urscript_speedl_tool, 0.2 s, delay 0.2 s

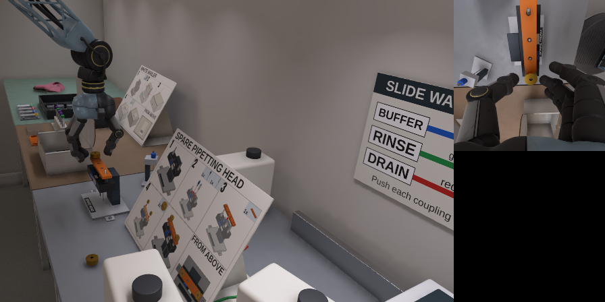R -350 436 1031, 0 100 0, -90 0 -44, 41, tips 0 -33 176, 30 46 178, 0 31 178, -30 46 178. Camera 592, 3 37 93, 100 -8 0

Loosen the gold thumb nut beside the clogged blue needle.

speedl(in_tool([0.000, -0.001, -0.002, 0.01, 0.03, 1.78]), a=5)
rq_move(187)
set_thumb([0.000, 0.000, 0.000])
set_index([0.000, 0.000, 0.000])
set_middle([0.000, 0.000, 0.000])
set_ring([0.000, 0.000, 0.000])
